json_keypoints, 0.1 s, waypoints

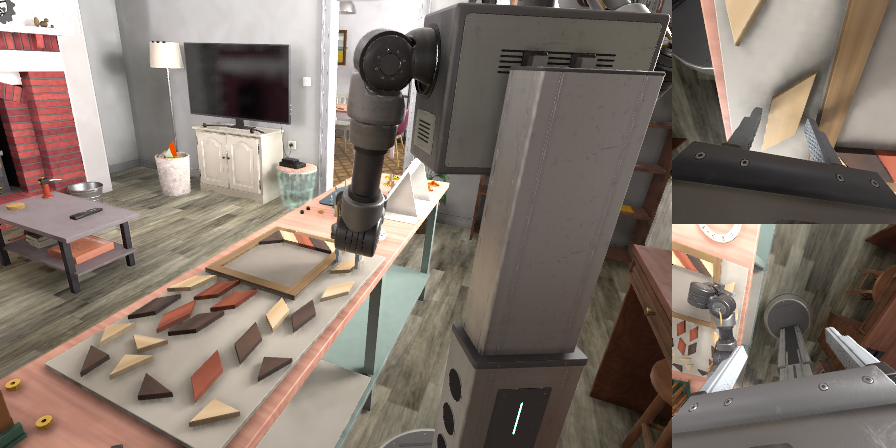R 315 -26 551, 0 0 -100, 0 -100 0, 110. L 415 258 35, 1 0 -100, 63 78 0, 60. Base. Camera -699 415 621, 92 -9 -38, -9 -100 4
{"right": {"points": [315.3, -26.0, 670.6, 315.3, 39.0, 550.6, 315.3, -91.0, 550.6]}, "left": {"points": [414.2, 258.3, 155.5, 440.0, 289.4, 35.6, 389.6, 227.5, 35.3]}, "base": [0.0, 0.0, 0.000]}

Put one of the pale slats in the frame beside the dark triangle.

{"right": {"points": [315.3, -26.0, 671.3, 315.2, 39.0, 551.3, 315.3, -91.0, 551.3]}, "left": {"points": [414.4, 258.1, 150.4, 440.4, 289.5, 30.7, 389.9, 227.6, 30.1]}, "base": [-0.3, 0.0, 0.000]}
